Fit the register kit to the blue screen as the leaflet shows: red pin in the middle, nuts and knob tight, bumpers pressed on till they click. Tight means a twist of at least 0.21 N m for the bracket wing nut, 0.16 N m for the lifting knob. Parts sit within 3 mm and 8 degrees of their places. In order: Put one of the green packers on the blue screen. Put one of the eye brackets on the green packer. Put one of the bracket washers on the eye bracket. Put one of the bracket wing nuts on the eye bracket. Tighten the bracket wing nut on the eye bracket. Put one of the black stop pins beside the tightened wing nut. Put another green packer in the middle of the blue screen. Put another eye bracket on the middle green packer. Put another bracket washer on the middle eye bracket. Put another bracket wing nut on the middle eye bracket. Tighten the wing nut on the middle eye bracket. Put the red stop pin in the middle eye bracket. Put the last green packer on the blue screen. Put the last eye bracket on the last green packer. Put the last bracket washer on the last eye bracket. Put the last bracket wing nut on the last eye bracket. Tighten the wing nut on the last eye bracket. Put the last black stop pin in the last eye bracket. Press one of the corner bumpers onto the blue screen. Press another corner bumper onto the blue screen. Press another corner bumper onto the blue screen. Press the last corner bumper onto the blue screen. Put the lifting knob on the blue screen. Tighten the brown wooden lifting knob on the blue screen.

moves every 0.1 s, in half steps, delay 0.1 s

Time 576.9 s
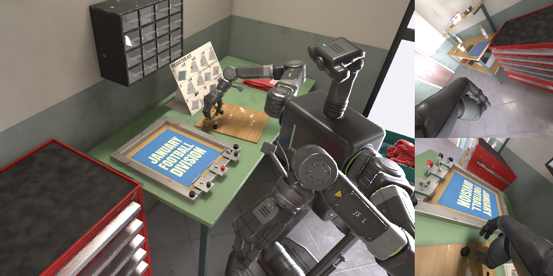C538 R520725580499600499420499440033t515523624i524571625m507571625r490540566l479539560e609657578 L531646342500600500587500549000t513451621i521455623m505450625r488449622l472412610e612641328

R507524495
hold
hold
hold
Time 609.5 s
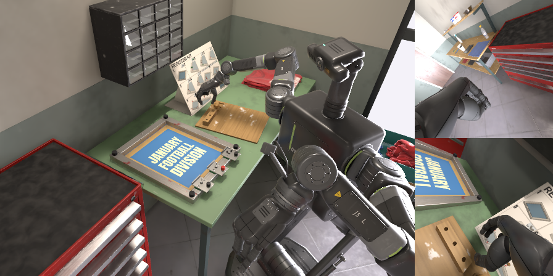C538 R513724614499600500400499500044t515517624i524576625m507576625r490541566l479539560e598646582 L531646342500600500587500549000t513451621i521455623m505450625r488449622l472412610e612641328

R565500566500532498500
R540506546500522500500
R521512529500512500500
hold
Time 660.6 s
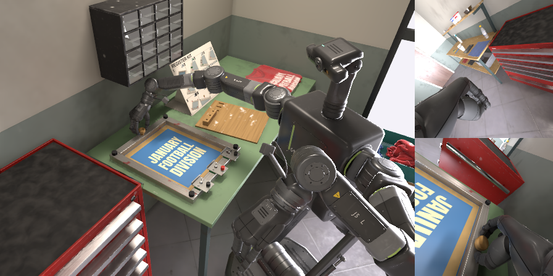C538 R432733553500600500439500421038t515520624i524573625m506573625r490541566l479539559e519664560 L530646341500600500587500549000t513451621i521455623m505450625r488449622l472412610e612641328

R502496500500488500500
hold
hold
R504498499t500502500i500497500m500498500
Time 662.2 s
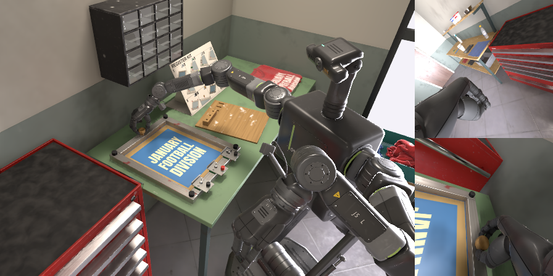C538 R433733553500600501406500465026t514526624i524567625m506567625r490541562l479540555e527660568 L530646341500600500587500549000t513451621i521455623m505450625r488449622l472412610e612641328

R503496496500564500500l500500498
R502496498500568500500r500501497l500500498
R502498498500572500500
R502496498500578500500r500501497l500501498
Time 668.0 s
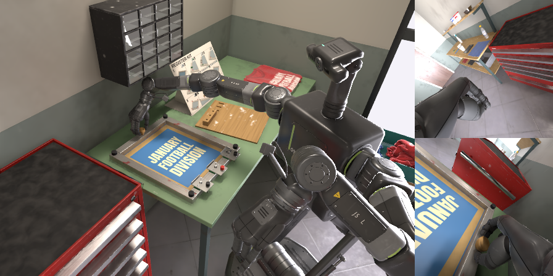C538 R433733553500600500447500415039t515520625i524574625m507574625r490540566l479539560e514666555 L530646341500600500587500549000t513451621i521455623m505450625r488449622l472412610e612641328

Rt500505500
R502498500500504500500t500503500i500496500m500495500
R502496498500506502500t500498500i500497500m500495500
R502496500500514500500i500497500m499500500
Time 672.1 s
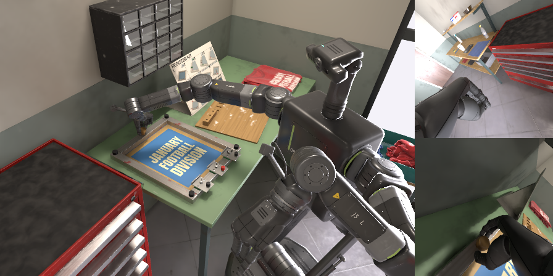C538 R433733553500600501506499600037t516521624i524572625m506574626r490542556l478542551e505665542 L530646341500600500587500549000t513451621i521455623m505450625r488449622l472412610e612641328

R502496498498404500500t499499500r500499504l501498505
R502496498498402500500r500498507l500499504
R502496498500402502500r500499504l500499503
R502496498500402502500m500499500r500500503l500500502
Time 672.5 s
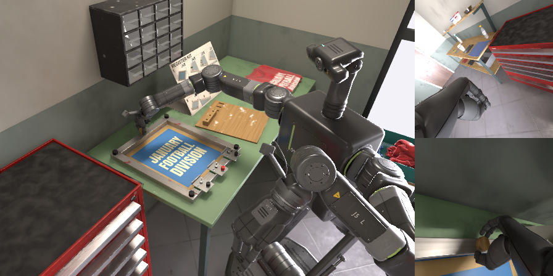C538 R433733553501600500446500584038t516521624i524573625m506574625r490541562l478540555e516661558 L530646341500600500587500549000t513451621i521455623m505450625r488449622l472412610e612641328

R502496498500404502500r500500502
R502496500498404500500l500500502
R502498500498410500500r500500502
R500496500498420502500r500500502l500500502
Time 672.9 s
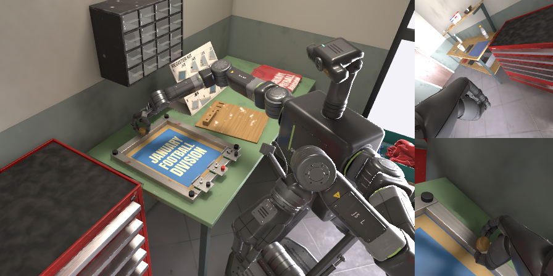C538 R433733553501600500406501535037t516521624i523573625m506573625r490541564l478540557e526659568 L530646341500600500587500549000t513451621i521455623m505450625r488449622l472412610e612641328

R500496500500428502500
R500496502500434502500
R500496502500436500500
R500498500500436500500l501499501
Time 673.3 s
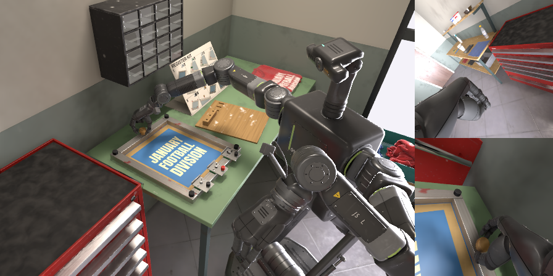C538 R433733553501600500401501488037t516521624i523573625m506573625r490541566l478540559e529658570 L530646341500600500587500549000t513451621i521455623m505450625r488449622l472412610e612641328

R500496498500434500500
R500496498500430502500
R501496496500430502500
R500496498500428502500
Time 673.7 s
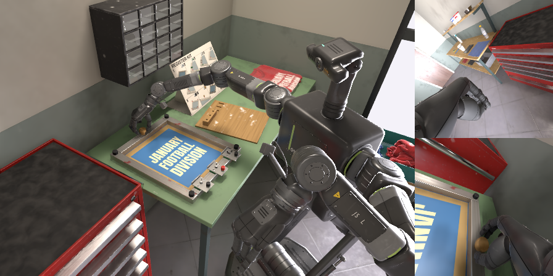C538 R433733554500600501415501447038t516520624i523573625m506573625r490541566l479539560e526660568 L530646341500600500587500549000t513451621i521455623m505450625r488449622l472412610e612641328

R500496498500426500500
R500498498498438500500
R501498496498464500500
R503498496
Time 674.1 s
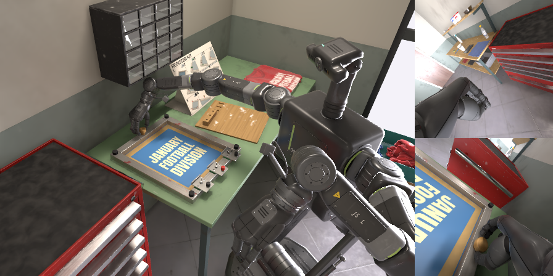C538 R433733553500600500445500417038t516520624i523573625m506573625r490541566l479539560e516666558 L530646341500600500587500549000t513451621i521455623m505450625r488449622l472412610e612641328

R504496499502498500500t499501500
hold
hold
R504498501t500502500i500497500m500498500
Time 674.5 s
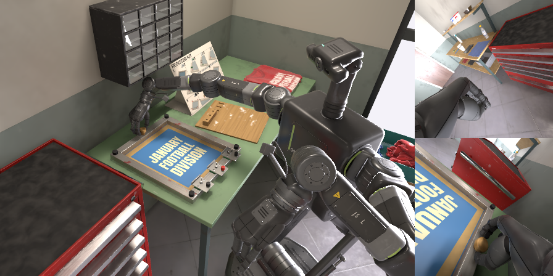C538 R433733553500600500447500415039t515520624i523573625m506573625r490541566l479539560e515667556 L530646341500600500587500549000t513451621i521455623m505450625r488449622l472412610e612641328

Rt500501500i500495500m500495500
R506498503t500500501i500495500
R504496501t500499500i500495500m500495500
R504496501500502500500i500495500m500495500
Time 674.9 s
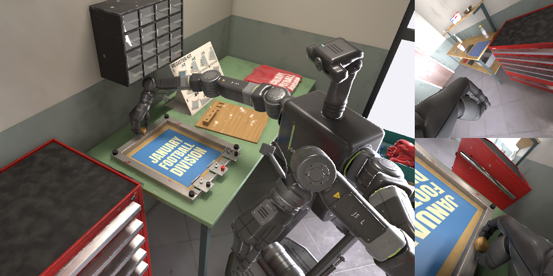C538 R433733554500600500447500415034t515520625i523568625m506569625r490541566l479539560e515667556 L530646341500600500587500549000t513451621i521455623m505450625r488449622l472412610e612641328

R502496498500504500500i500495500m500495500
R502496500500508500500i500499500m500495500
R502498502500516500500t500505499i500497499m500498499
R504498503500538500500t501518496i499492497m500493496r500500498l500501498
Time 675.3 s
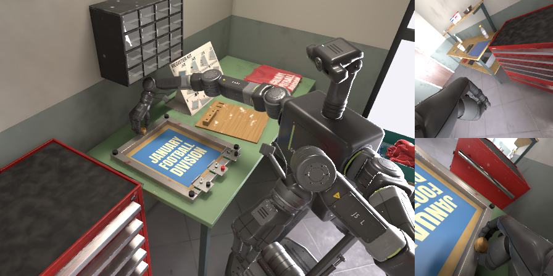C538 R433733553500600500444500417030t515520624i524565626m506564626r490541566l479539560e516666557 L530646341500600500587500549000t513451621i521455623m505450625r488449622l472412610e612641328

R504498503502560500500t503531491i498485495m500487493r500500497l500500497
R506496501502574500500t504537487i497482493m499483492
R504496501500576500500t505535487i497481493r500500497l501500497
R504496501500572502500t505535487i497480493m499481492r500500497
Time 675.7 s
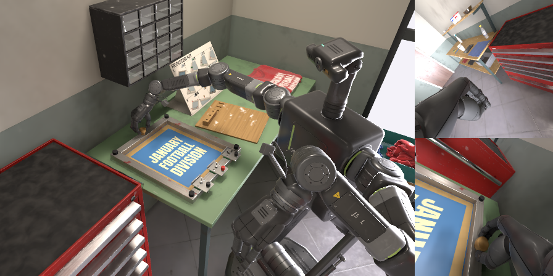C538 R433733554501600501417501444025t514525624i524564625m506564625r490541563l479539557e524662565 L530646341500600500587500549000t513451621i521455623m505450625r488449622l472412610e612641328

R502496498500568502500l501501498
R502496498500564502500r500500497l500500498
R503498496500564500500l500500498
R502498498500558500500
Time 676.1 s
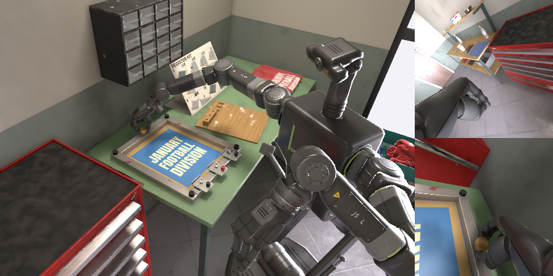C538 R433733554500600500401500485024t513525624i525564625m506564625r491541560l479540554e529659570 L530646341500600500587500549000t513451621i521455623m505450625r488449622l472412610e612641328

R502496498500538500500t507535486r499501497l500501498
hold
hold
hold
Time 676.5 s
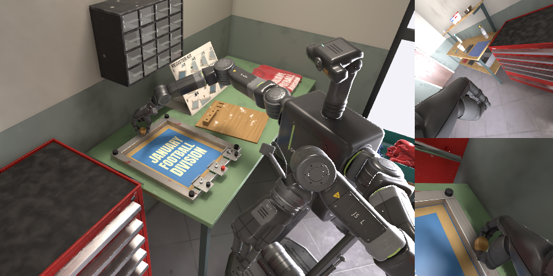C538 R433733554500600500400500507024t513525624i525564625m506564625r490541557l479540552e530658570 L530646341500600500587500549000t513451621i521455623m505450625r488449622l472412610e612641328

R503498496500526500500t507532489i496481493m500484493r500501499l500501499
R503498496500550500500t507526491i496484494m500486494
R503496496502544500500t507530489i496482493m500484493
R501496496500522500500t507533487i495480492m499483492r500501499
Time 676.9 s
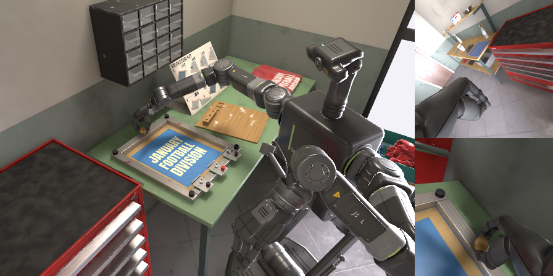C538 R433733554500600500403500526025t514524624i525564625m506564625r490542556l478541551e529659570 L530646342500600500587500549000t513451621i521455623m505450625r488449622l472412610e612641328

R501496496500506500500t507535486i496479492m499482492
hold
hold
hold
R503498496500526500500
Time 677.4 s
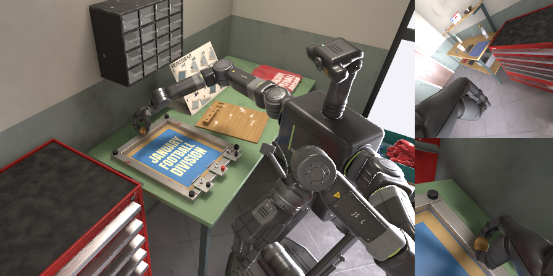C538 R433733555500600500405500531024t515524624i525564625m506563625r490543556l478542551e528659569 L530646342500600500587500549000t513451621i521455623m505450625r488449622l472412610e612641328

R503498496500548500500
R501498494500544500500
R501498494500522500500
hold
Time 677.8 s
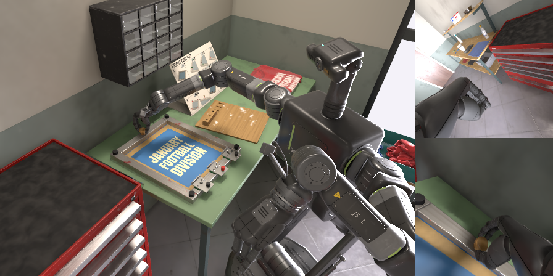C538 R433733555500600500414500551024t515524624i525564625m506563625r490543556l478542551e526660567 L530646341500600500587500549000t513451621i521455623m505450625r488449622l472412610e612641328

hold
hold
R501498496500526500500
R503498496500550500500
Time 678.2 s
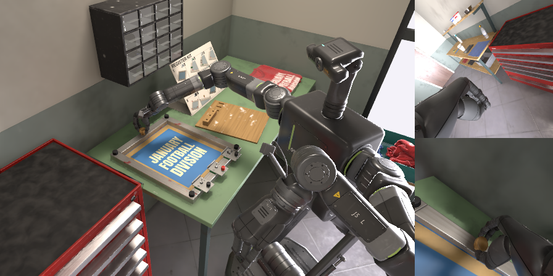C538 R433733554500600500416500554024t515524624i525564625m506563625r490543556l478542551e526660567 L530646342500600500587500549000t513451621i521455623m505450625r488449622l472412610e612641328

R501498496500544500500
R501498496
hold
hold
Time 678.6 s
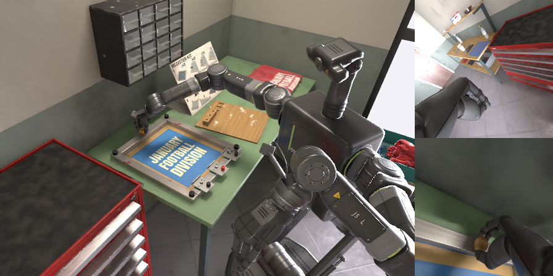C538 R433733554500600500430500572024t515524624i525564625m506563625r490543556l478542551e522662564 L530646341500600500587500549000t513451621i521455623m505450625r488449622l472412610e612641328

R500498498500528500500
R500498498500550500500
R501498496500546500500m499484493
hold
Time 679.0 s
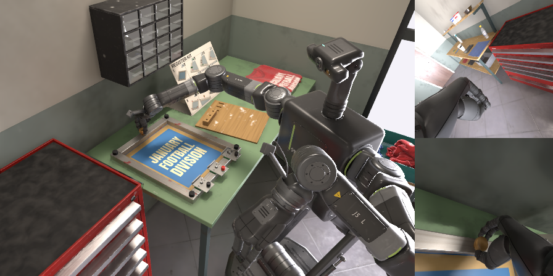C538 R434733554500600500446500584024t516524624i525564625m506563625r490543556l478542551e520663561 L531646341500600500587500549000t513451621i521455623m505450625r488449622l472412610e612641328

hold
hold
R500498498500526500500
R500498498500546500500
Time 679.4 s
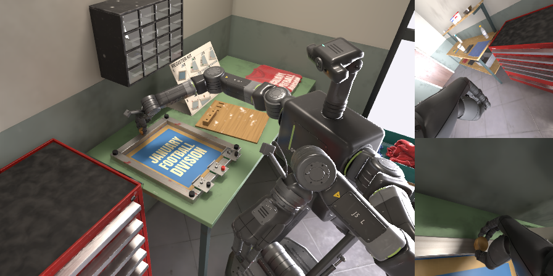C538 R434733554500600500451500587024t515524624i525564625m505563625r490543556l478542551e518664560 L530646342500600500587500549000t513451621i521455623m505450625r488449622l472412610e612641328

R500498498502542500500i495478491
Re485500483
hold
hold
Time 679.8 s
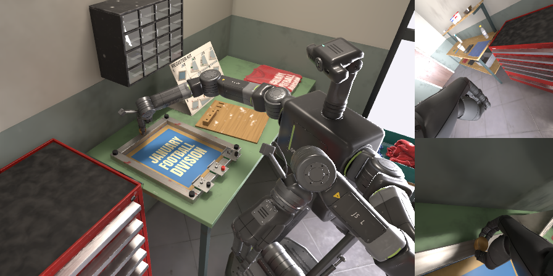C538 R434733554500600501471500596024t516524624i522564625m505563625r490543556l478542551e514665555 L530646341500600500587500549000t513451621i521455623m505450625r488449622l472412610e612641328

hold
R500498498500526500500
R500498498500546500500
R500498498500540500500t503536486m501486494
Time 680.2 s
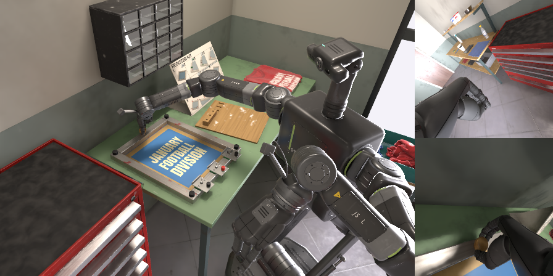C538 R434733554500600500480500598024t517524624i522565625m505562625r490543556l478542551e513665554 L531646342500600500587500549000t513451621i521455623m505450625r488449622l472412610e612641328

R500498498500520500500
hold
hold
R500498498500524502500
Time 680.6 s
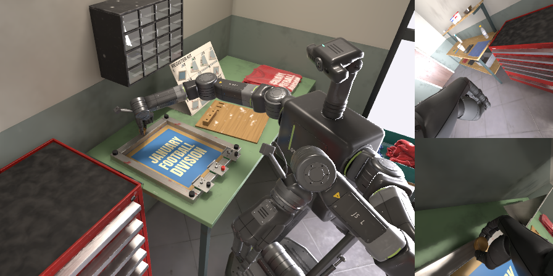C538 R434733554501600500493500600025t516524624i522564625m506563625r490543556l478542551e510667549 L530646341500600500587500549000t513451621i521455623m505450625r488449622l472412610e612641328

R500498498500546502500
R500498498500542500500
hold
hold
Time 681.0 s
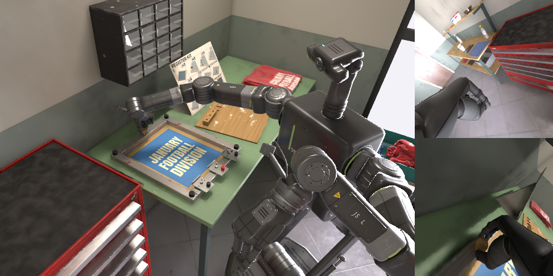C538 R434733554500600500515500599025t515524624i522564625m506563625r490543556l478542551e506668544 L530646341500600500587500549000t513451621i521455623m505450625r488449622l472412610e612641328

hold
R500498500500526500500
R500498500500546500500
R500498498500542500500t504536486i498479492m500485493
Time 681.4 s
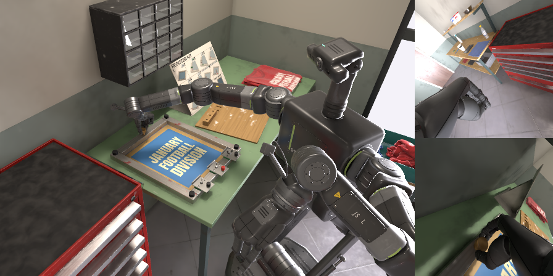C538 R434733554501600500525500597025t515524624i522564625m506563625r490543556l478542551e505669541 L531646341500600500587500549000t513451621i521455623m505450625r488449622l472412610e612641328

hold
hold
hold
Rt504527491i499484494m499487495
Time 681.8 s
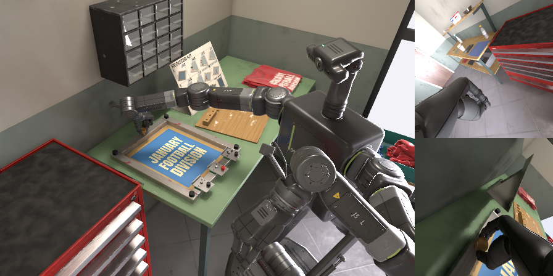C538 R434733554501600500537500593025t513525624i522564625m506564625r490543556l478542551e502670533 L530646341500600500587500549000t513451621i521455623m505450625r488449622l472412610e612641328

Rt501510498i500494498m500496498
R502498500500498502500t500499500i500501500m500501500
R502498500500496502500t500499500i499501500m501501500
R502498500500494502500t500498500i499502500m500501500
R502498500500486500500t500498500i499502500m500502500
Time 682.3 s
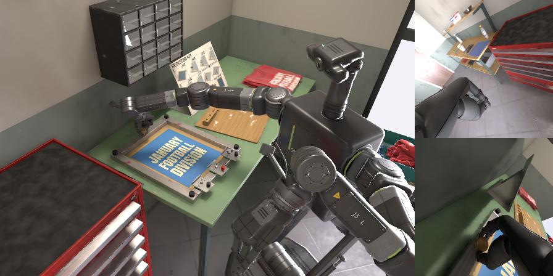C538 R434733554500600500536500593029t513523624i523566626m506566626r490543556l478542551e502670534 L530646341500600500587500549000t513451621i521455623m505450625r488449622l472412610e612641328

R500498500500460500500t501496500i499505500m500506500r500499501l500499501e523486551
R502496500500434500500t501496500i500507500m500508499r500499502
R504496501500414500500t502498500i501505500r500500505l500499504
R506496499500406500500t501501501m500502500r500499504
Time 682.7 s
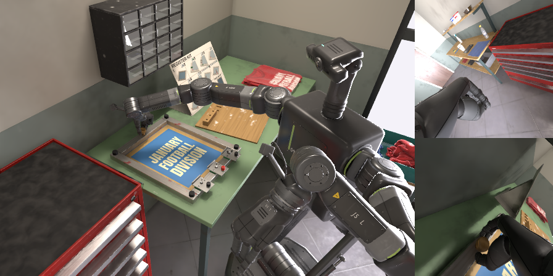C538 R433733554500600500514500599037t514519624i522571626m506572626r490542557l478541551e506668543 L530646341500600500587500549000t513451621i521455623m505450625r488449622l472412610e612641328

R504496499500404500500t501502500r500499507l501499506
R502496498500404500500
R500496498498404500500r500499505l501499504
R500496498498404502500r500500502l500500502
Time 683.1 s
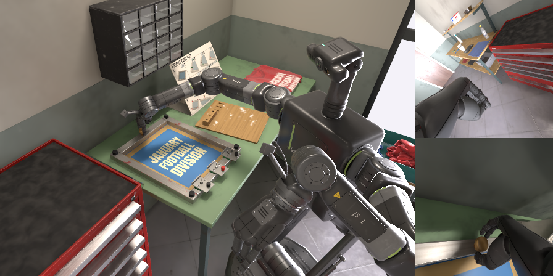C538 R433733554501600501452500588038t515520624i523574626m506574625r490541564l479539557e517664559 L530646341500600500587500549000t513451621i521455623m505450625r488449622l472412610e612641328

R502496498498402502500
R502496498498402502500
R502496498500410502500
R500496500500418502500
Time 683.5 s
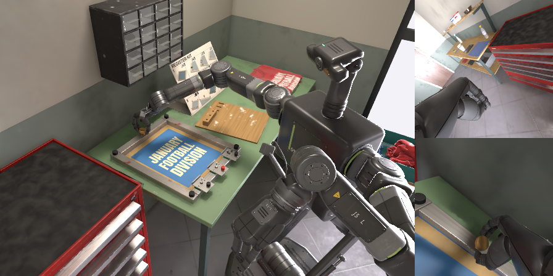C538 R434733554501600500409501542038t515521624i523574626m506574626r490540566l478539559e527660568 L530646341500600500587500549000t513451621i521455623m505450625r488449622l472412610e612641328

R500496500500426500500
R498496502498432500500
R500496502498434502500
R500498500500434502500
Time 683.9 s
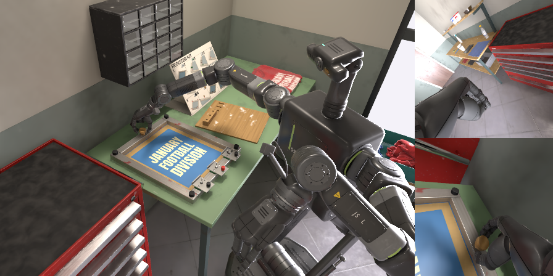C538 R434733554501600501400501492038t515521624i523574626m506574626r490541566l478539559e530658570 L530646341500600500587500549000t513451621i521455623m505450625r488449622l472412610e612641328

R500496500500432502500
R500496498500428500500
R500496498500428500500
R501496496500426500500e446528451
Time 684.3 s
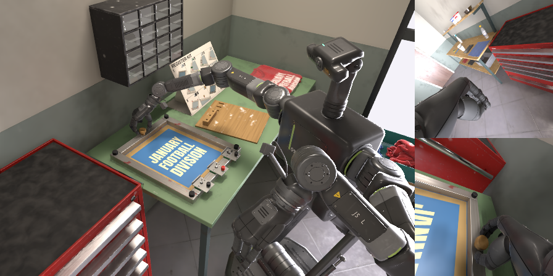C538 R433733554501600500413501450038t515521624i523574626m506574626r490541566l478539559e526661568 L530646341500600500587500549000t513451621i521455623m505450625r488449622l472412610e612641328

R500496498500428500500
R501494496500446502500
R503498496500472502500
R504498499500492500500
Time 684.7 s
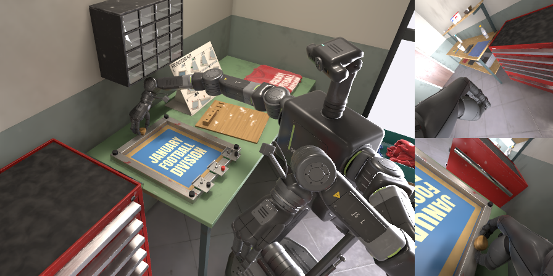C538 R433733554500600500444500417038t515520624i523574626m506574626r490541566l478539559e516666557 L530646341500600500587500549000t513451621i521455623m505450625r488449622l472412610e612641328

hold
hold
Rt500503501i500495500m500496500
R500498498t500504501i500494500m500495500
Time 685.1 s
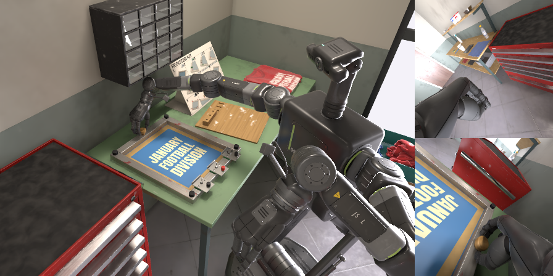C538 R433733554500600500447500415038t515520624i523574626m506574626r490541566l478539559e515667556 L530646341500600500587500549000t513451621i521455623m505450625r488449622l472412610e612641328

Rt500504500i500494500m500495500
Rt500506500i500494500m500494500
R502496498500502500500t500501500i500498500m500495500
R502496498500504500500m500494500
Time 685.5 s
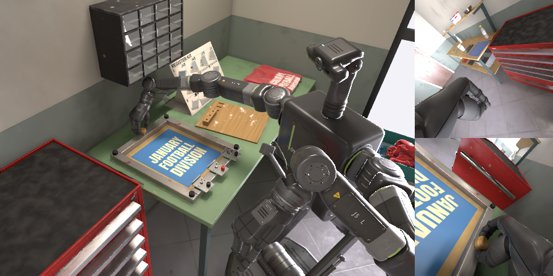C538 R433733554500600500447500415030t515523625i523568626m506568626r490541566l478539559e515667556 L530646341500600500587500549000t513451621i521455623m505450625r488449622l472412610e612641328

R502496500500508500500t501515496i499492498m500494498r500500499l501500499
R502498500500516500500t503530490i498485495m500489494r500500497l501500497
R502498500502534500500t503533488i498485495m500488493
R502496500502546500500t503529490m499488494r500500497
